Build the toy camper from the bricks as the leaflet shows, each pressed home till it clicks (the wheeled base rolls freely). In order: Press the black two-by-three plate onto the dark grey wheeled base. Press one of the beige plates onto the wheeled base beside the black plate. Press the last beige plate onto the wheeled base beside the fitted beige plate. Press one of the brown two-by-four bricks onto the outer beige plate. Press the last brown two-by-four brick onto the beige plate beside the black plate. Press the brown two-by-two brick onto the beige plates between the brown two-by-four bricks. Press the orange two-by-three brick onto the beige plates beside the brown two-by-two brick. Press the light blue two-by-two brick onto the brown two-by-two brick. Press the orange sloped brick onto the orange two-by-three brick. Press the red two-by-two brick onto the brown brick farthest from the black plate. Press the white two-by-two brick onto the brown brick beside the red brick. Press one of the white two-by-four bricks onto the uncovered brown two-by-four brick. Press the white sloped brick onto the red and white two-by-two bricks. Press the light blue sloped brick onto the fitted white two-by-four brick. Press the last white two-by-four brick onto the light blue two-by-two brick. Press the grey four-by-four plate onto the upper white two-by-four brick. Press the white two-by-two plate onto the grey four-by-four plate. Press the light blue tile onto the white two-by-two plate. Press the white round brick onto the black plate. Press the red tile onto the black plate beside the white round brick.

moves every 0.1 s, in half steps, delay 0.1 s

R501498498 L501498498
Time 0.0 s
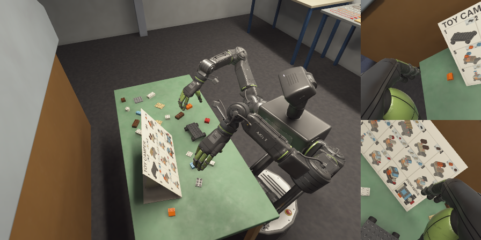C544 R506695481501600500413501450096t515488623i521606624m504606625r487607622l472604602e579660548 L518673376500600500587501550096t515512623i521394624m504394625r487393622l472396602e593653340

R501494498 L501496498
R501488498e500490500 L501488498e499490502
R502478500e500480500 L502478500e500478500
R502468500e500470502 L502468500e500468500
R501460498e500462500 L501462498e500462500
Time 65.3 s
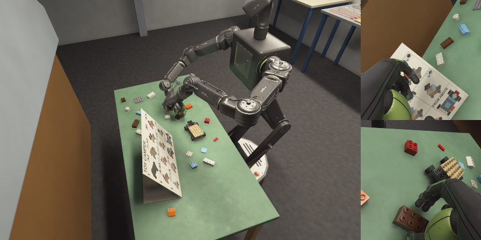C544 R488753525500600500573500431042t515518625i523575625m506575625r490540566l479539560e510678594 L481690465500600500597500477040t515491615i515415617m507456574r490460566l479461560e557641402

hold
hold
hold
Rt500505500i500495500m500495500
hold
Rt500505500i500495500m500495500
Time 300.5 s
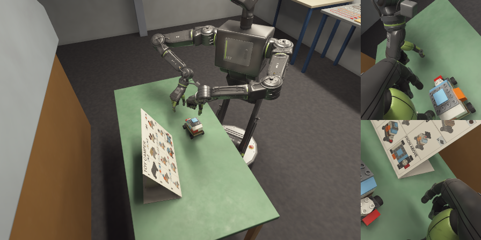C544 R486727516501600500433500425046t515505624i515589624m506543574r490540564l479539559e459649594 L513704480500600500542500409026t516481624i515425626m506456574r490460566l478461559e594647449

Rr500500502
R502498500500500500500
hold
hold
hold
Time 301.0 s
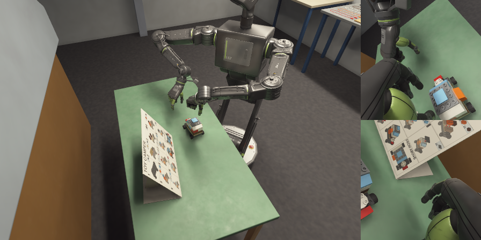C544 R484725517500600500436500423048t515504624i515589624m506543574r490540566l479539560e459648595 L513704479500600500542500409026t516481624i515425626m506456574r490460566l478461559e594647449

hold
R502498500
hold
hold
hold
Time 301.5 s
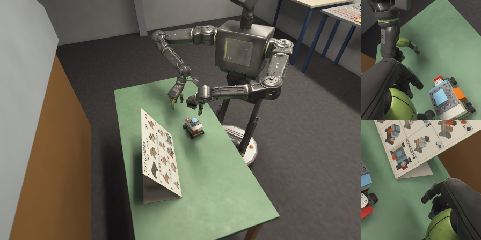C544 R484725517500600500436500423048t515504624i515589624m506543574r490540566l479539560e459648595 L513704479500600500542500409026t516481624i515425626m506456574r490460566l478461559e594647449

hold
hold
hold
hold
hold
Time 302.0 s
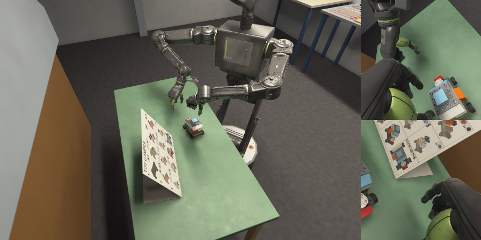C544 R484725517500600500436500423048t515504624i515589624m506543574r490540566l479539560e459648595 L513704479500600500542500409026t516481624i515425626m506456574r490460566l478461559e594647449

done
